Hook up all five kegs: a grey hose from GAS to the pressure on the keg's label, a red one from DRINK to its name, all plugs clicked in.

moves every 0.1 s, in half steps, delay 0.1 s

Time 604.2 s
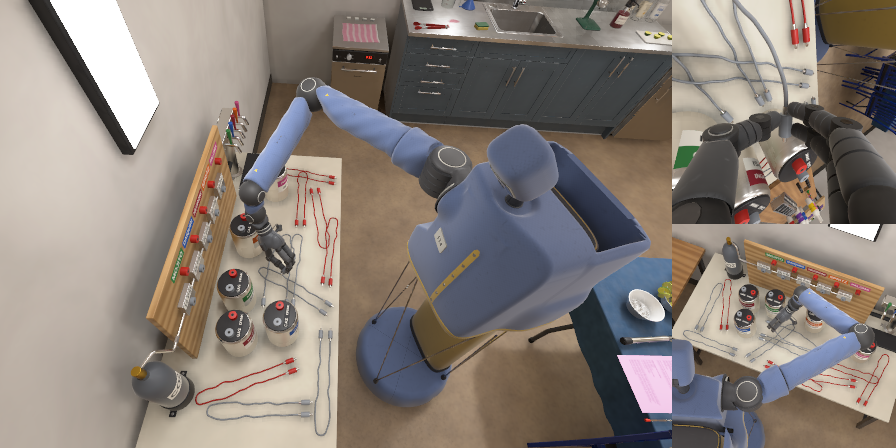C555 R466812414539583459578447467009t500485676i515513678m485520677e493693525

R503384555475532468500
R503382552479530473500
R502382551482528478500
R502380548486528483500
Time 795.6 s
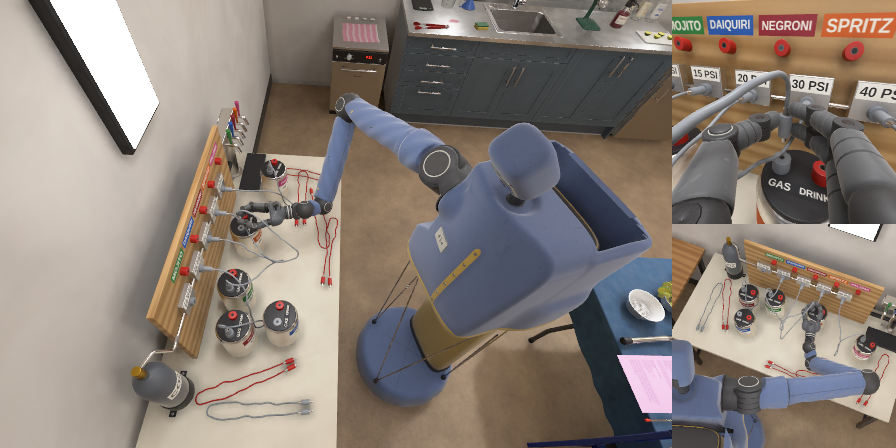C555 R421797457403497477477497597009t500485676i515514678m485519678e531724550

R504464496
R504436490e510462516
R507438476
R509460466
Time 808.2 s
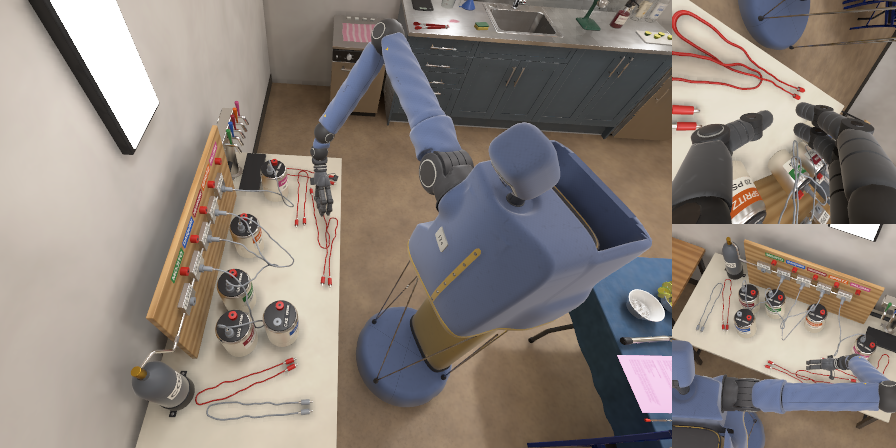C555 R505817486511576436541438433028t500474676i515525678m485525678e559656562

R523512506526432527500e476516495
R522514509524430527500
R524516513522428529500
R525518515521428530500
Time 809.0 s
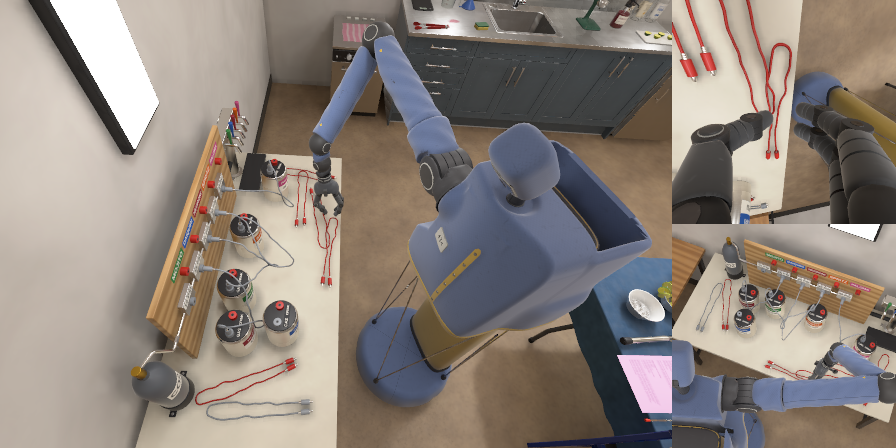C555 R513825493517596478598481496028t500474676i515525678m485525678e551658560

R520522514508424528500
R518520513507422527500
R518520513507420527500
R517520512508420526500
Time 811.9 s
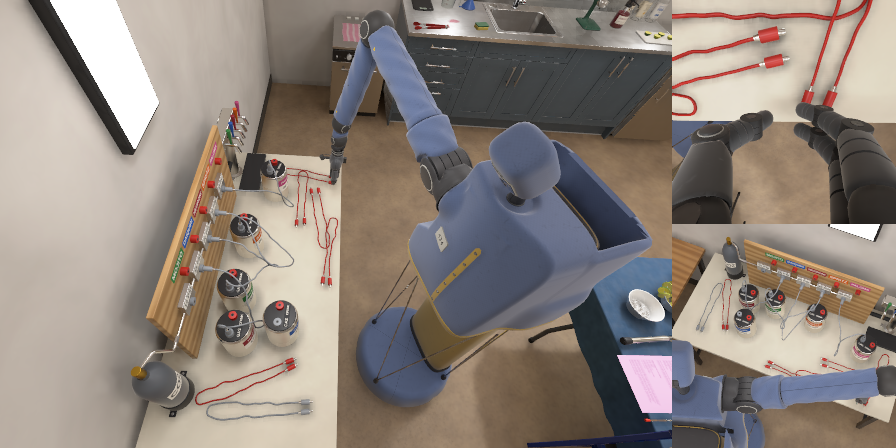C555 R519843562497600498509502600028t500474676i515525678m485525678e547648555

R501530527503506494500
R503522511
R503508503
hold
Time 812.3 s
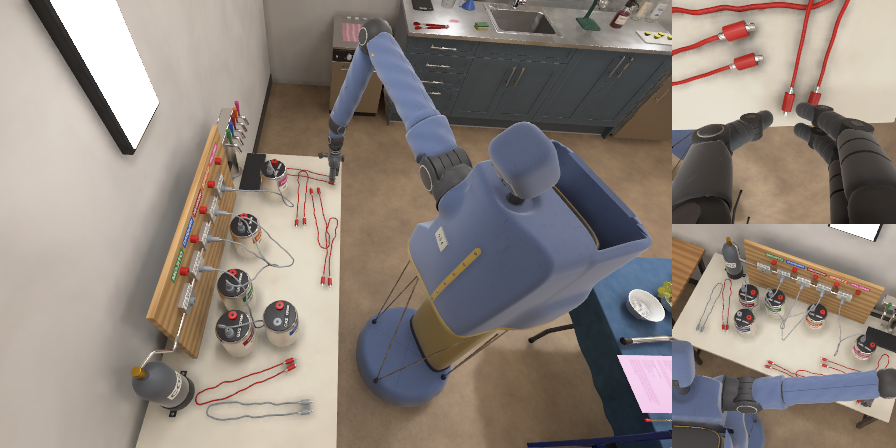C555 R518849569500600499513501599028t500474676i515525678m485525678e547655558

hold
hold
R501498499
hold
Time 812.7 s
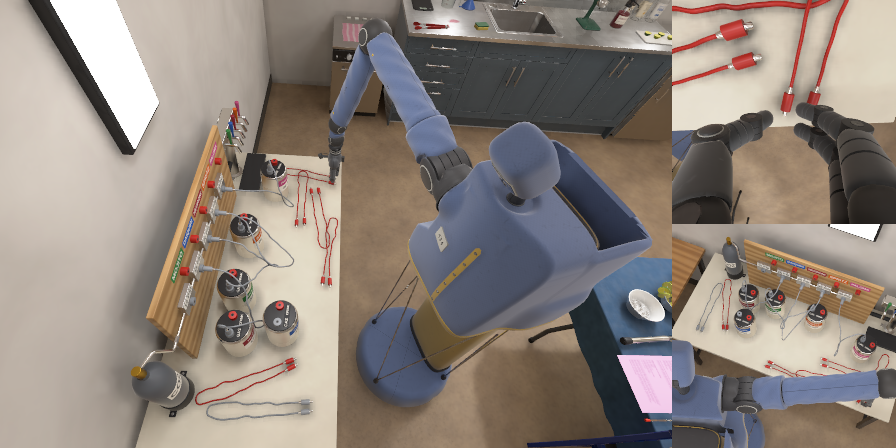C555 R519849569500600500513500599028t500474676i515525678m485525678e547655558

R500498497
hold
R501496499
hold
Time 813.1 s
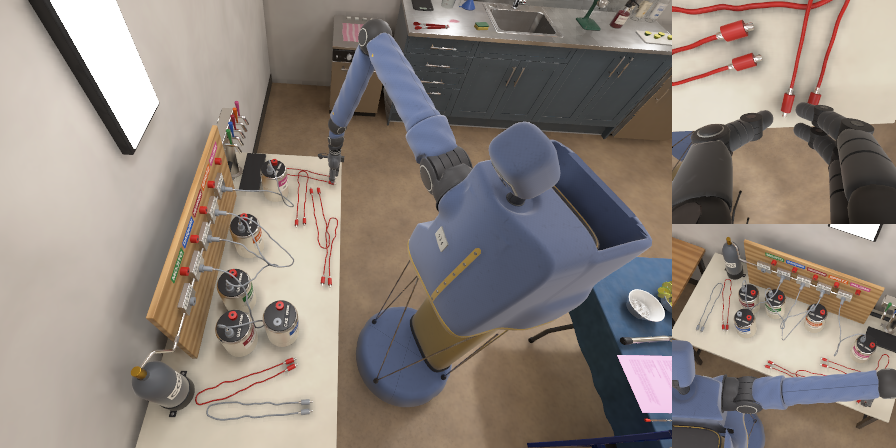C555 R518849569500600500513500599028t500474676i515525678m485525678e547655558

hold
R493510504500508500500
R486522508500518500500
R481528510500520500500
R483526511500520500500
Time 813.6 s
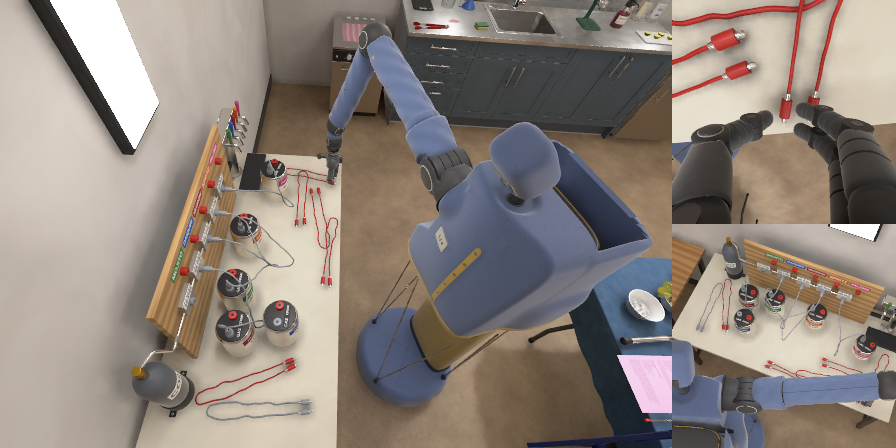C555 R516852571500600500521500598028t500474676i515525678m485525678e548658559

R490524504
R497524500501504501500
R501522499
R504518499
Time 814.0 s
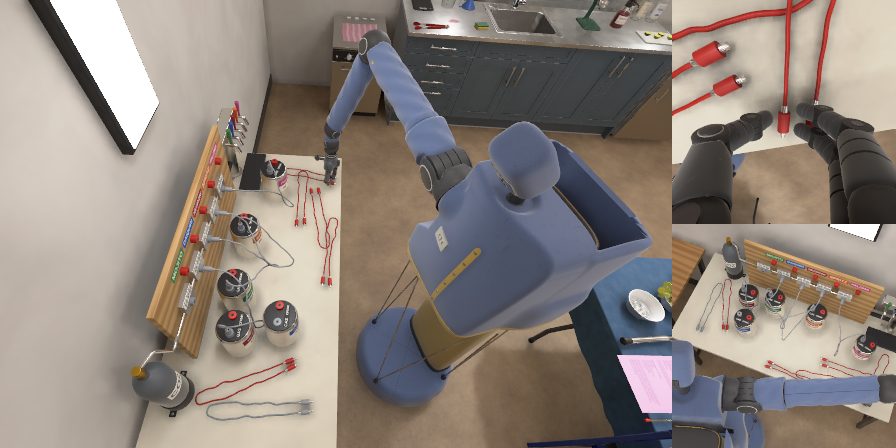C555 R514858572500600500528500596028t500474676i515525678m485525678e549665561

R503510500
hold
hold
R503496497
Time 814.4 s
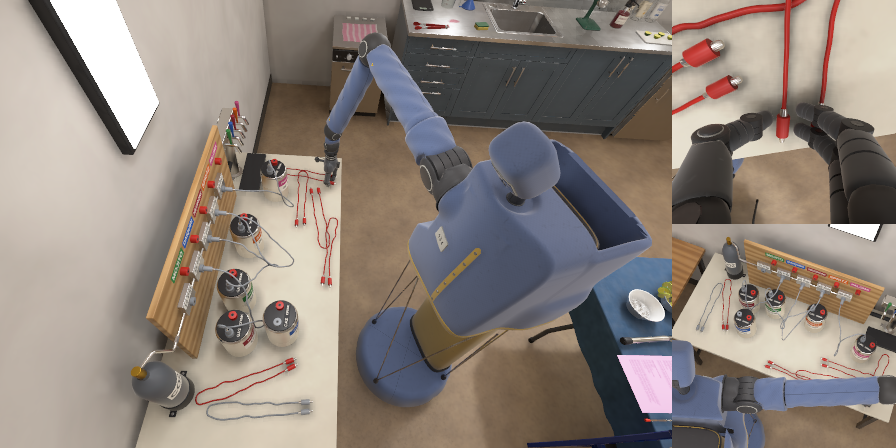C555 R514861572500600500528500596028t500474676i515525678m485525678e549668561

hold
hold
hold
R504494499
hold
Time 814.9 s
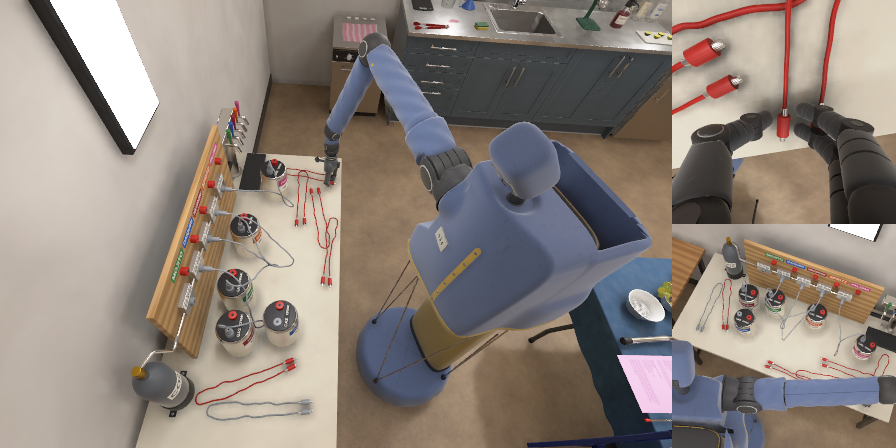C555 R514861572500600500528500596028t500474676i515525678m485525678e549668561

R501496499
hold
hold
R501498499t500505500i500495500m500494500
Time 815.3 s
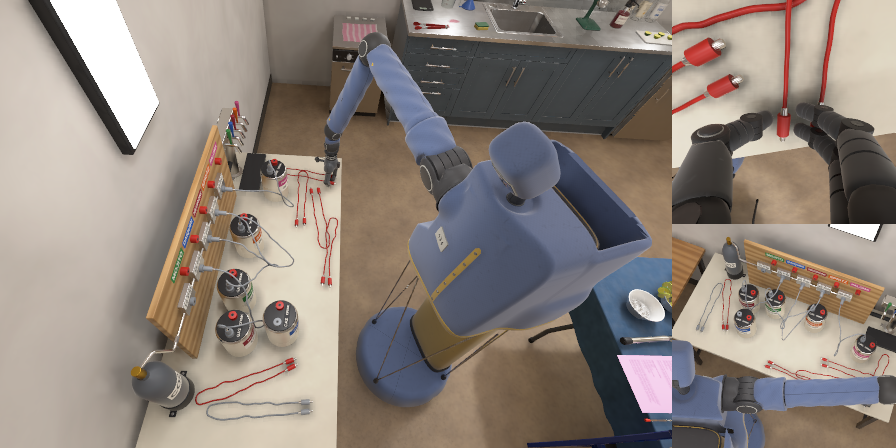C555 R514861572500600500528500596028t500474676i515525678m485525678e549668561

R501502499
R503504500t500505500i500495500m500494500
R504502499t500505500i500495500m500494500
R503500497t500505500i500495500m500495500
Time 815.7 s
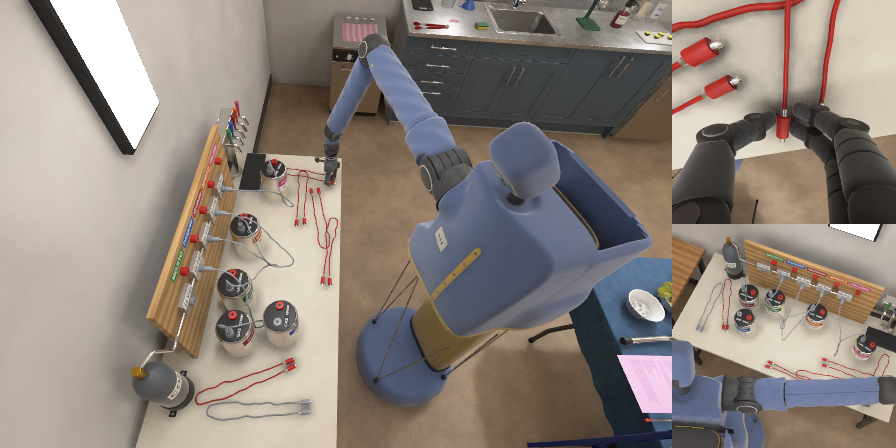C555 R514861572500600500528500596017t500479676i515519678m485519678e549669562

Rt500499500i500495500m500499500
Rt500499500i500495500
Ri500495500
Ri500495500
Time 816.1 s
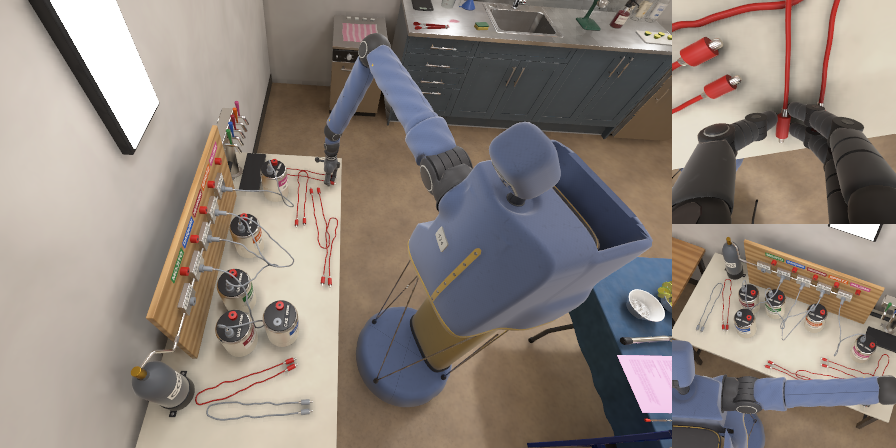C555 R514861572500600500528500596014t500480677i515514678m485518678e549669562

Rt500505498i500497498m500495498
R501498496t500515494i500490495m500488495
Rt500524489i500483492m500481492
R501494499t500526488i500481491m500480491
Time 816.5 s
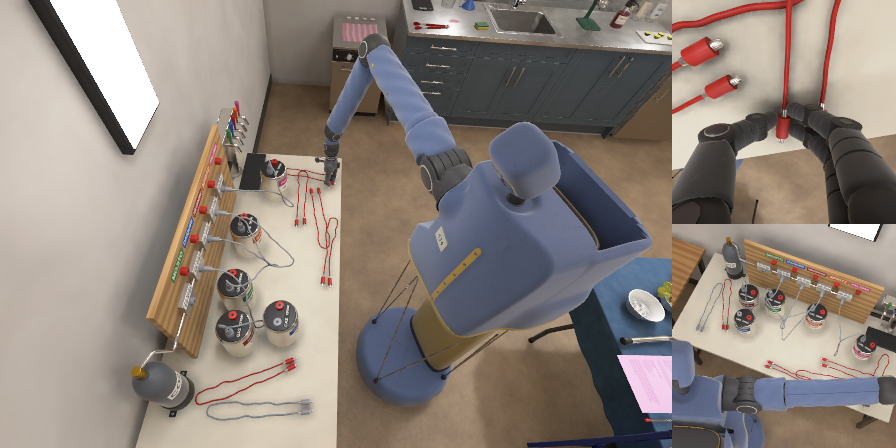C555 R514861572500600500528500596010t500481676i515512678m485517678e549669562

R503488500
R503478497m500480492
R503468497
R503452500
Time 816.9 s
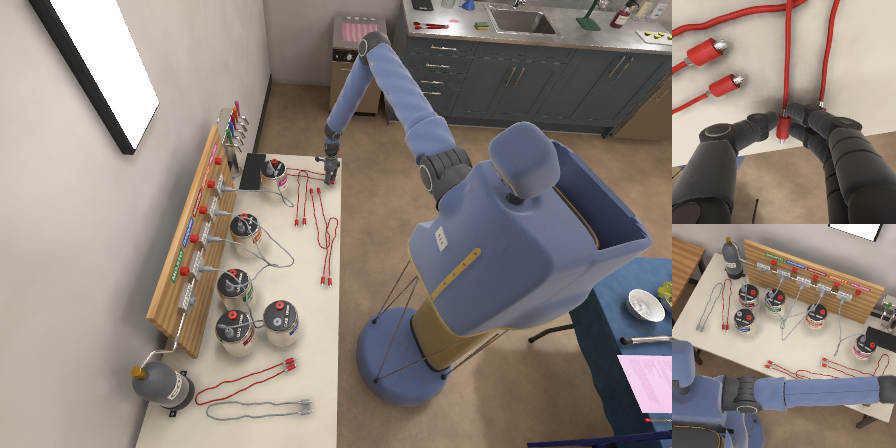C555 R514859572500600500528500596009t500483676i515512678m485517678e549667561

R503444500
R501458499
hold
hold
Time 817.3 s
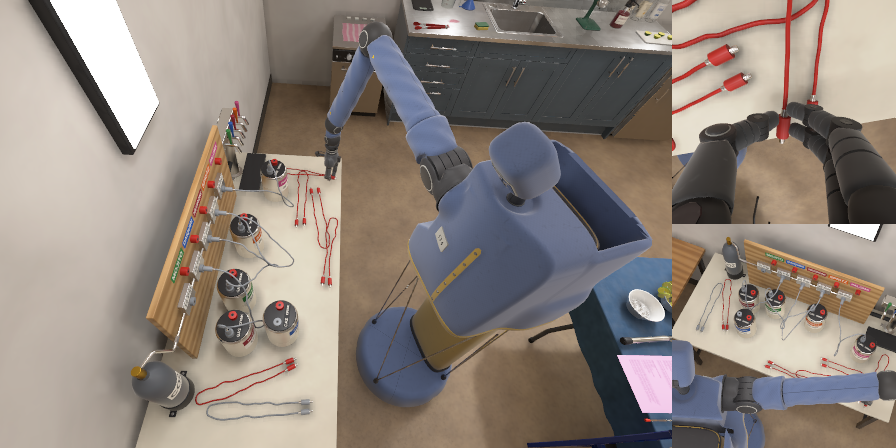C555 R514850572500600500528500596009t500483676i515512678m485517678e548658559

hold
hold
hold
R499472499501514501500
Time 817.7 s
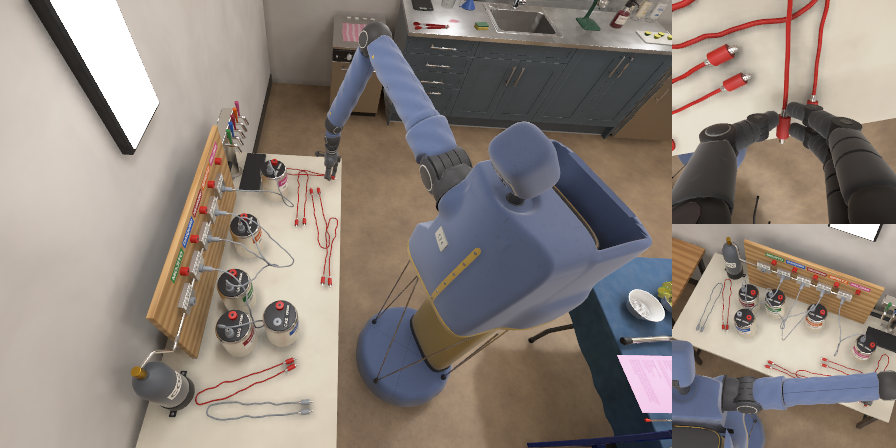C555 R514851572500600500528500596009t500483676i515512678m485517678e548658559

R493448498503528500500
R483426503504538499500
R473414504506546500500
R459402506506554500500
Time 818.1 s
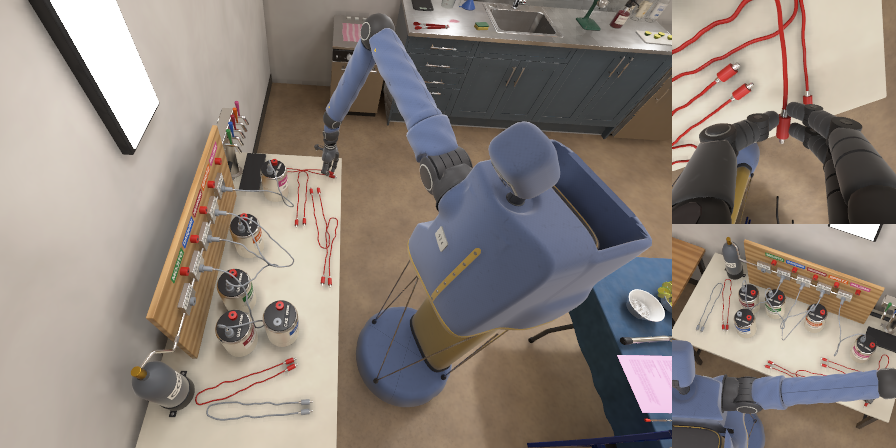C555 R511839572500600502548498587009t500483676i515512678m485517678e548650557

R446396508506558500500
R438394507506558500500
R433394509506556500500
R431398509507554502500e514474492
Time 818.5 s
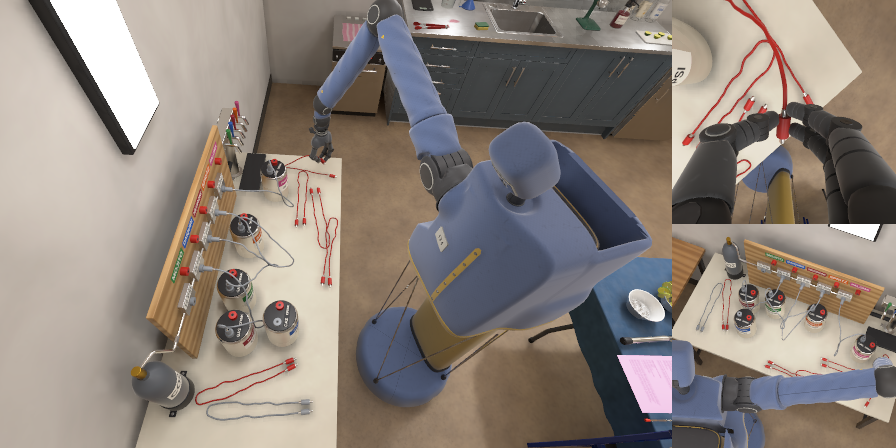C555 R499818574501600506580495560009t500483676i515512678m485517678e552636553

R426400504506554503500
R424400502504556501500
R422402500504554501500
R421404493504552501500
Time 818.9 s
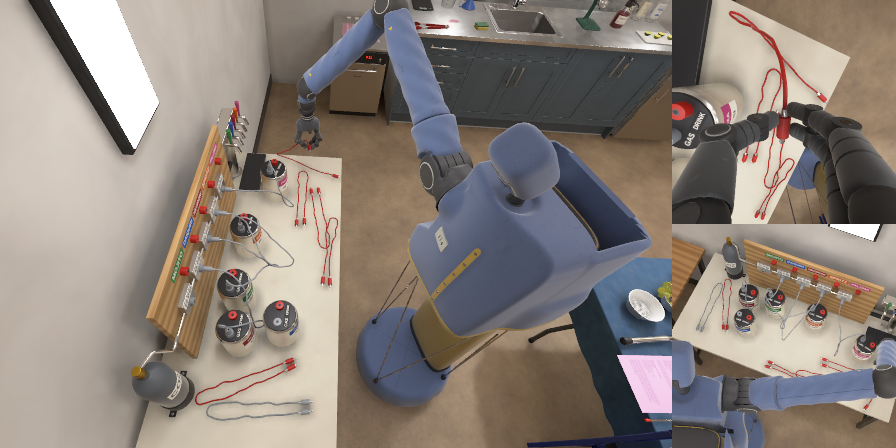C555 R483797576503600509597495523009t500483676i515512678m485517678e555628550

R421404487504552501500
R420406478504554501500
R420410469503552503500
R421414456501550501500
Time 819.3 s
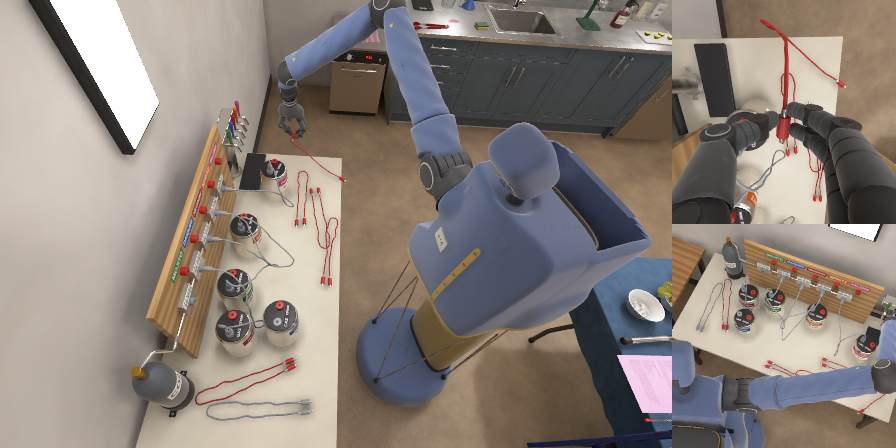C555 R465777572505599510599497483009t500483676i515512678m485517678e552626548

R426418444501548501500
R429426430500546503500
R432432421500546503500
R435438413500546503500
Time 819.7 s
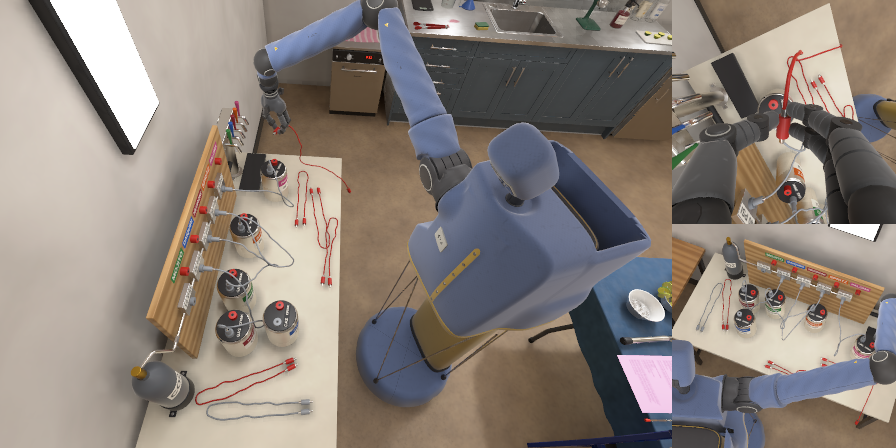C555 R449761560507599508586498450009t500483676i515512678m485517678e545625544

R436448408500544503500
R435460401500546503500
R435474399499548504500
R437496397499552504500
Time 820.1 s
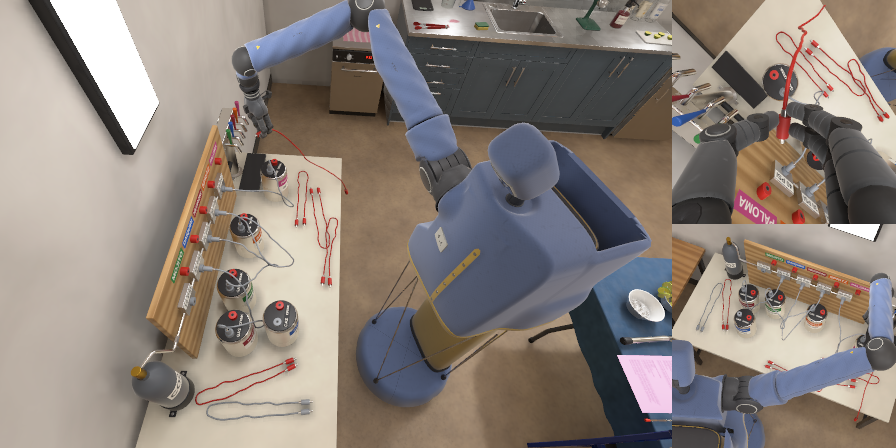C555 R434751540507600506564500423009t500483676i515512678m485517678e534624538

R439516400499554504500
R442530411499552504500
R446536424497548506500
R453538443497544506500
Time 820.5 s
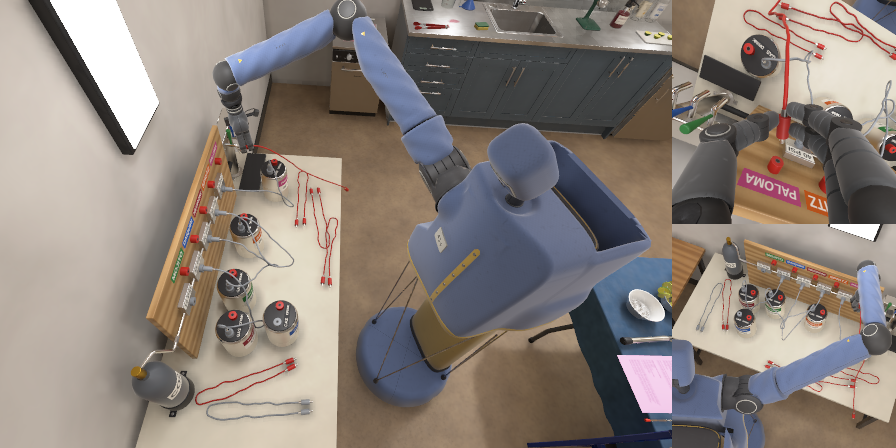C555 R422754522507600504535501406009t500483676i515512678m485517678e521628531

R457536458497540506500
R461532474497534506500
R469526485499526504500
R483512494500514503500
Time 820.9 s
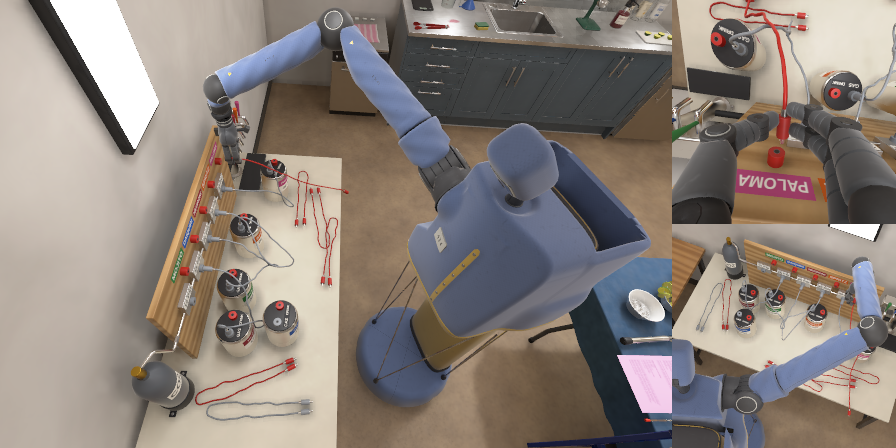C555 R411763512504600500503500400009t500483676i515512678m485517678e511635527

hold
R504494499
R506494500499500501500
R504496499
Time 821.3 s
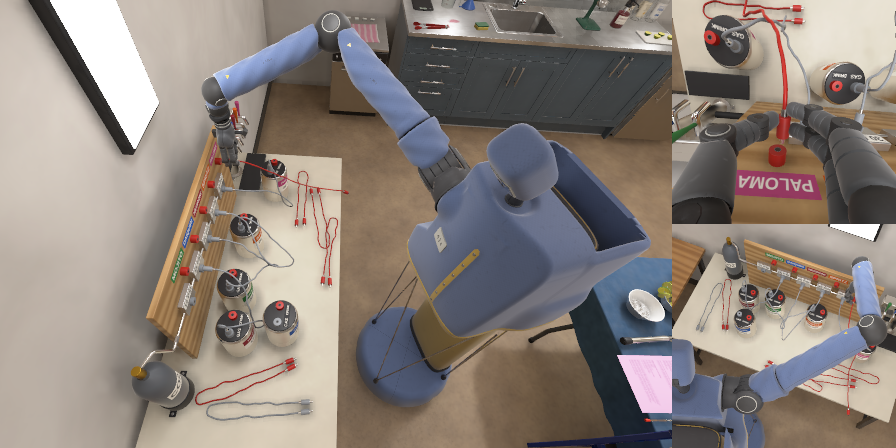C555 R410765512504600500499500400009t500483676i515512678m485517678e510636526

hold
hold
hold
hold
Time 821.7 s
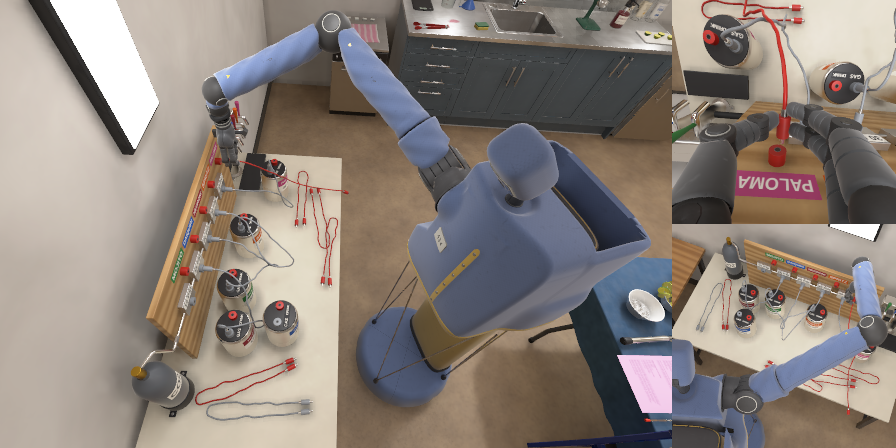C555 R410765512503600500499500400009t500483676i515512678m485517678e510637526

hold
hold
hold
hold
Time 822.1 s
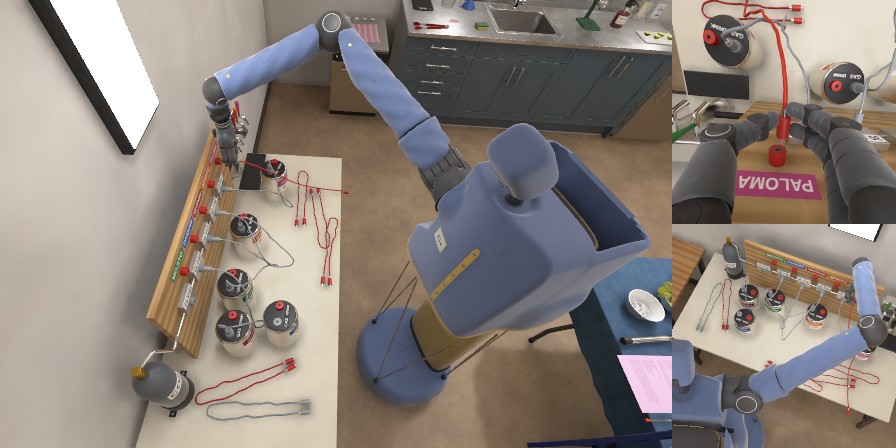C555 R410765512503600500499500400009t500483676i515512678m485517678e510637527

R501476499
R503456497
R503438489
R505430479
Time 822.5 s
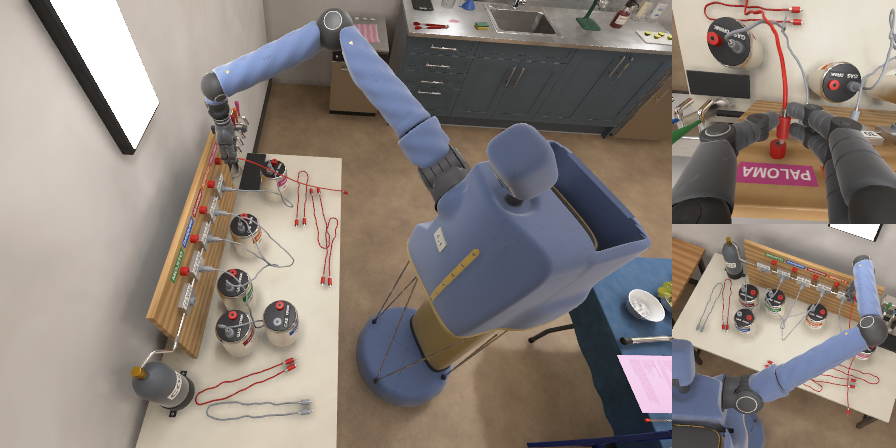C555 R410759512503600500499500400009t500483676i515512678m485517678e511635526

R503424475
R502428473
R502438476
R500448477
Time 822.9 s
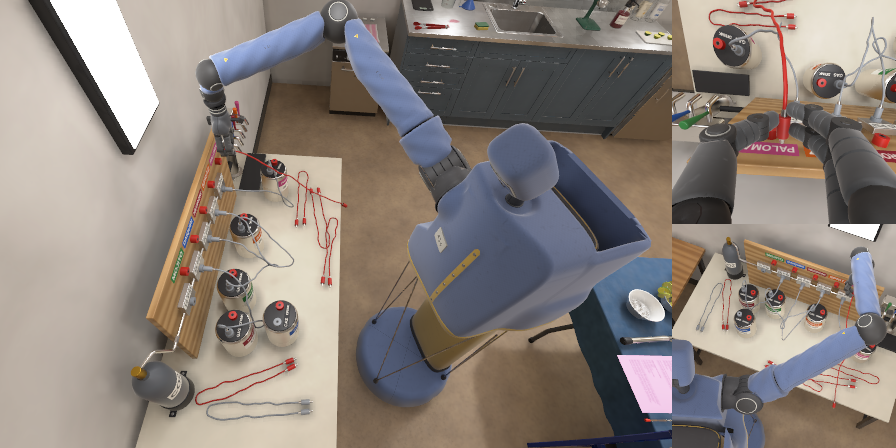C555 R409745507503600500499500400009t500483676i515512678m485517678e513627524

R503464486
R503480494
R503502503
R506524509
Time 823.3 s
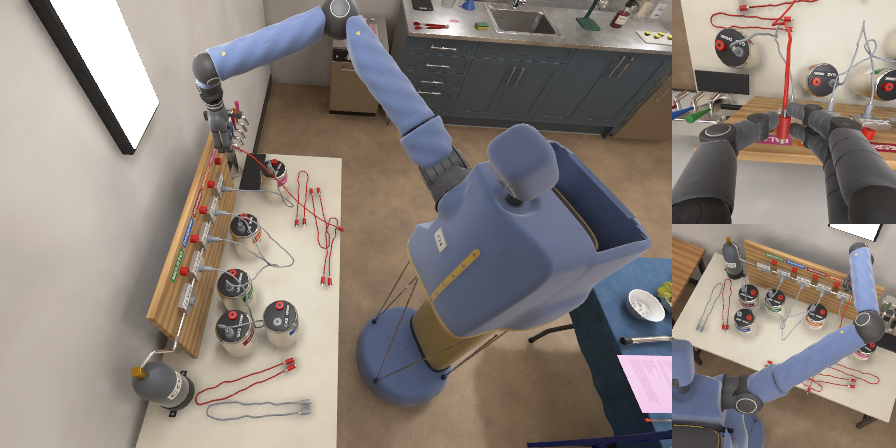C555 R409739505503600500499500400009t500483676i515512678m485517678e514623521

R504546516
R503560520
R504566521
R505566520
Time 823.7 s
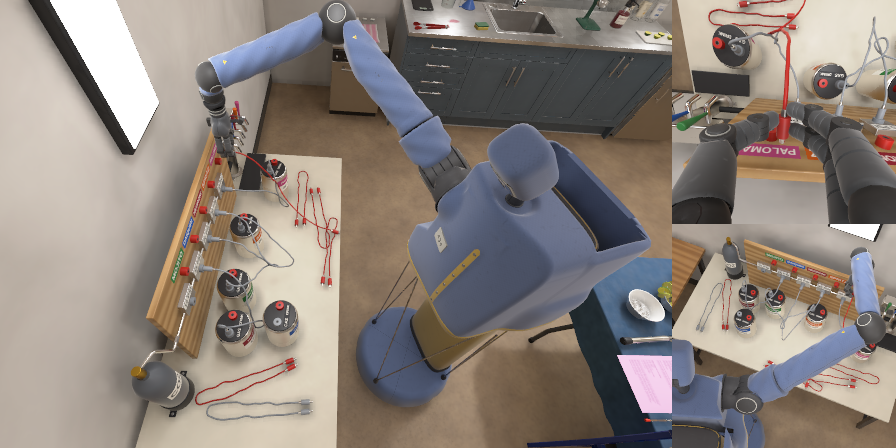C555 R409750508504600500499500400009t500483676i515512678m485517678e512628523

R505556517
R505544511
R504532504
R503522500
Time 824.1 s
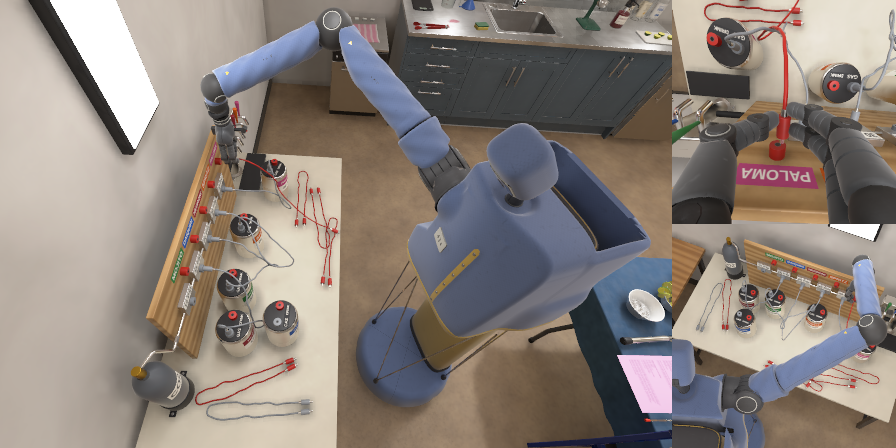C555 R410761512504600500499500400009t500483676i515512678m485517678e510634525

hold
R504500499
hold
hold
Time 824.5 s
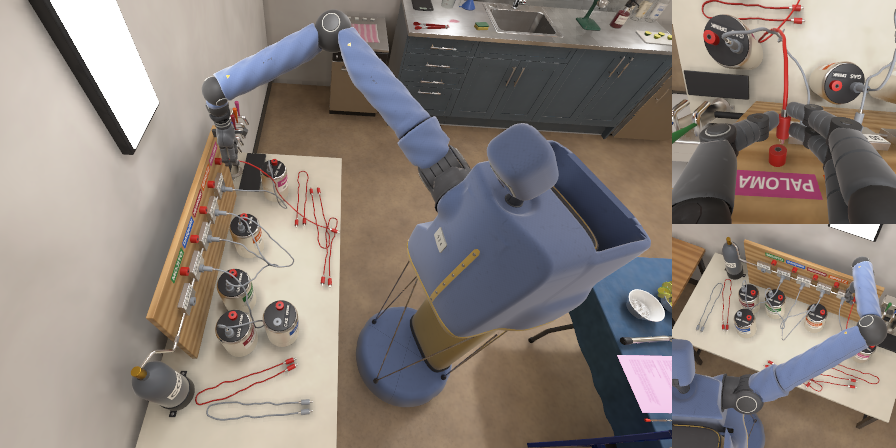C555 R410765512503600500499500400009t500483676i515512678m485517678e510636526

hold
R503496497
hold
hold
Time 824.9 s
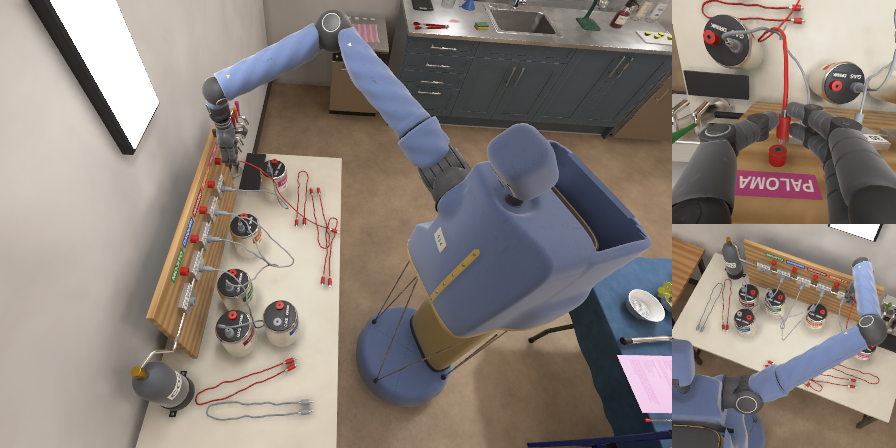C555 R410765512503600500499500400009t500483676i515512678m485517678e510636526

hold
hold
hold
hold
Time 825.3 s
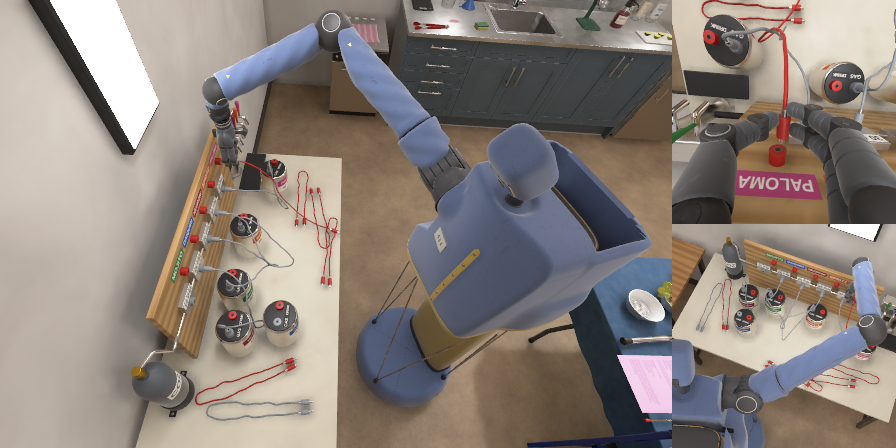C555 R410765512503600500499500400009t500483676i515512678m485517678e510636526

hold
R496498504
R489500508
R484500507
